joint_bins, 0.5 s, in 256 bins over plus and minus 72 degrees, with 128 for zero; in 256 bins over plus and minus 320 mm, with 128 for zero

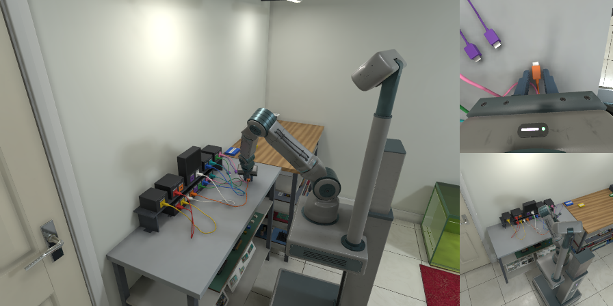R joints -13 44 -42 120 8 10 56, 482 -264 17, 9 -49 -87, -99 -17 0, 27. Torso joints 473. Base. Camera 70 1116 848, 33 -85 -42, -93 -36 0

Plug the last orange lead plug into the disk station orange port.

128 129 128 128 128 128 128 0 128 128 128 128
